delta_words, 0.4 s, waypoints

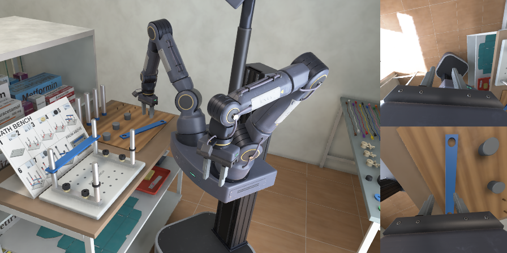R -177 780 1560, 0 100 0, -77 0 63, 48. L 116 554 721, 0 100 0, -83 0 55, 42. Base. Camera 1618, 4 47 88, 100 -8 0

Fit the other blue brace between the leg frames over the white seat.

R right 34 down 40 away 68 cw 5 L right 0 tipaway 0 B500500500
